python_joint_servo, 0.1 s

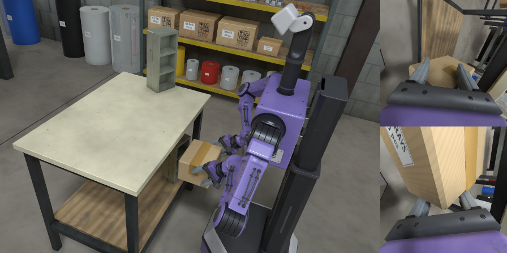R joints 49 38 64 134 -56 120 -22, 309 -89 381, 74 1 -67, 67 0 74, 65. L joints 6 54 102 138 -61 96 148, 310 136 382, 74 -1 -67, 67 0 74, 66. Torso joints 606. Camera 42 1116 1366, 27 -78 -57, -92 -38 8
right.servo_j([0.859, 0.671, 1.109, 2.336, -0.975, 2.090, -0.379])
right.gripper.move(0.065)
left.servo_j([0.109, 0.947, 1.787, 2.414, -1.058, 1.672, 2.588])
left.gripper.move(0.066)
torso.move(0.606)

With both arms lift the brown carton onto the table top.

right.servo_j([0.867, 0.657, 1.114, 2.348, -0.980, 2.111, -0.398])
left.servo_j([0.116, 0.937, 1.780, 2.431, -1.067, 1.689, 2.571])
torso.move(0.633)
